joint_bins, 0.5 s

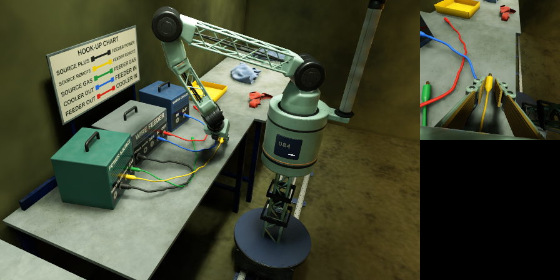R joints 60 68 143 74 -39 49, 14 -386 29, -65 -7 -75, -12 99 0, 29. Torso joints 333. Base. Camera 1498 153 1006, -78 -32 -53, -41 91 4

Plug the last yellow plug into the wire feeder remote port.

128 128 128 127 127 129 0 128 128 128 128
